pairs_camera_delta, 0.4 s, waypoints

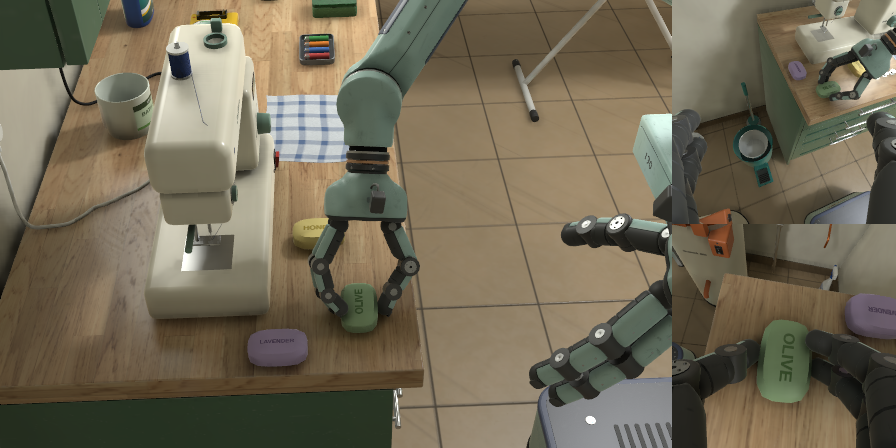R 35 105 1158, -4 100 9, -99 -3 -11, 44, tips 0 -34 176, 15 29 177, -15 35 178. L 225 75 805, -68 31 66, 28 -72 63, 152, tips 0 92 177, 15 -91 178, -15 -91 178. Camera 891, -3 -73 -68

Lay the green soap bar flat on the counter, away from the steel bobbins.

R: position x=+1 y=-6 z=-6 rotation rx=+0.2 ry=+0.1 rz=-0.2 grip=+3 thumb thumb_x=+0 thumb_y=-2 thumb_z=+0 index index_x=+0 index_y=+1 index_z=+0 middle middle_x=+0 middle_y=+2 middle_z=+0 | L: position x=+0 y=+0 z=+0
